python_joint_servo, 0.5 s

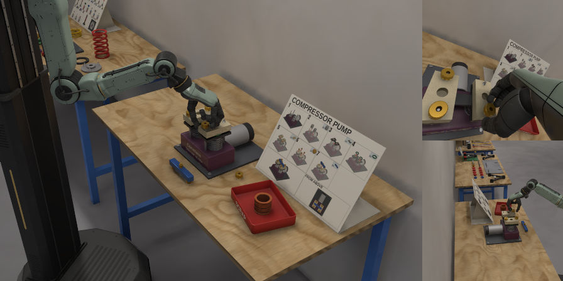R joints -15 -4 115 3 -74 -6, 516 147 191, 0 0 -100, 94 35 0, 34, tips 20 30 149, 31 82 149, 8 82 150, -13 48 79. Torso joints 829. Base. Camera 1029 -1315 1103, -27 80 -54, 95 31 -1
arm.servo_j([-0.257, -0.077, 2.013, 0.061, -1.296, -0.099])
arm.gripper.move(0.034)
arm.move_thumb(0.020, 0.030, 0.149)
arm.move_index(0.031, 0.082, 0.149)
arm.move_middle(0.008, 0.082, 0.150)
arm.move_ring(-0.013, 0.048, 0.079)
torso.move(0.829)
base.move(0.000, 0.000, 0.000)

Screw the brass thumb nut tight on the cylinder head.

arm.servo_j([-0.086, 0.041, 1.884, 0.500, -1.506, -0.854])
